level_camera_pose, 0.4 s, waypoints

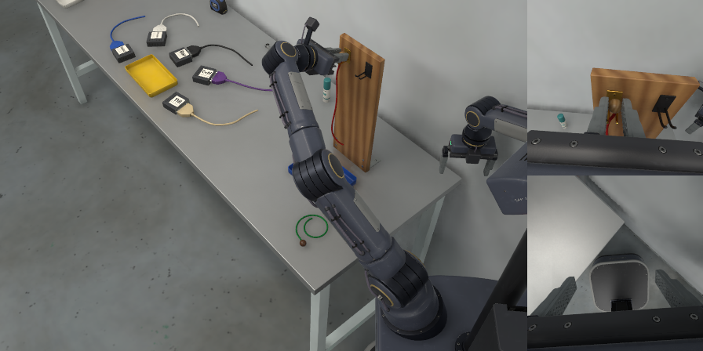R 497 1242 1015, 0 100 0, 99 0 -12, 110. L 150 955 1188, 71 42 56, 62 0 -78, 18. Camera 2167, -4 77 63, 100 5 0
R624811504500600500599500488110 L538739547571542556562500422018

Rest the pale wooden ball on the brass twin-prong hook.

L537741548571542556562500422010
